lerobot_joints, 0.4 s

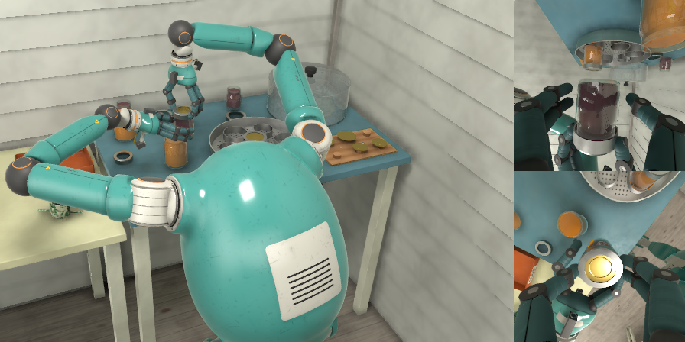R joints 141 52 -75 96 118 -101 -126, 448 -47 250, 1 -1 -100, -91 -41 -1, 54, tips 0 -35 145, 12 36 146, -12 36 146. L joints 98 67 -59 114 -44 37 42, 450 -43 192, -9 -93 -35, 100 -10 -1, 77, tips 0 48 145, 12 -46 147, -12 -46 146. Torso joints 374. Base. Camera -911 686 1058, 67 -50 -55, -57 -82 5
{"right_j1.pos": 140.6, "right_j2.pos": 52.5, "right_j3.pos": -74.6, "right_j4.pos": 95.7, "right_j5.pos": 117.8, "right_j6.pos": -101.1, "right_j7.pos": -126.4, "right_grip.pos": 43, "right_thumb_x.pos": 0.0, "right_thumb_y.pos": -35.1, "right_thumb_z.pos": 144.8, "right_index_x.pos": 11.5, "right_index_y.pos": 35.8, "right_index_z.pos": 146.3, "right_middle_x.pos": -11.5, "right_middle_y.pos": 35.5, "right_middle_z.pos": 146.4, "left_j1.pos": 97.5, "left_j2.pos": 66.9, "left_j3.pos": -59.0, "left_j4.pos": 113.9, "left_j5.pos": -44.2, "left_j6.pos": 36.7, "left_j7.pos": 42.0, "left_grip.pos": 61, "left_thumb_x.pos": 0.0, "left_thumb_y.pos": 47.7, "left_thumb_z.pos": 145.3, "left_index_x.pos": 11.5, "left_index_y.pos": -46.1, "left_index_z.pos": 146.6, "left_middle_x.pos": -11.5, "left_middle_y.pos": -45.8, "left_middle_z.pos": 146.4, "t1.pos": 373.8, "forward.pos": 0.0, "left.pos": 0.0, "turn_left.pos": 0.0}

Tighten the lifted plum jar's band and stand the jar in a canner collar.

{"right_j1.pos": 140.6, "right_j2.pos": 52.5, "right_j3.pos": -74.6, "right_j4.pos": 95.7, "right_j5.pos": 117.9, "right_j6.pos": -101.1, "right_j7.pos": -126.3, "right_grip.pos": 31, "right_thumb_x.pos": 0.0, "right_thumb_y.pos": -0.6, "right_thumb_z.pos": 132.4, "right_index_x.pos": 11.5, "right_index_y.pos": 7.1, "right_index_z.pos": 139.0, "right_middle_x.pos": -11.5, "right_middle_y.pos": 6.1, "right_middle_z.pos": 138.9, "left_j1.pos": 97.7, "left_j2.pos": 66.6, "left_j3.pos": -59.3, "left_j4.pos": 113.9, "left_j5.pos": -44.6, "left_j6.pos": 36.3, "left_j7.pos": 42.3, "left_grip.pos": 42, "left_thumb_x.pos": 0.0, "left_thumb_y.pos": 35.7, "left_thumb_z.pos": 145.3, "left_index_x.pos": 11.5, "left_index_y.pos": -34.1, "left_index_z.pos": 146.6, "left_middle_x.pos": -11.5, "left_middle_y.pos": -33.8, "left_middle_z.pos": 146.4, "t1.pos": 373.8, "forward.pos": 0.0, "left.pos": 0.0, "turn_left.pos": 0.0}
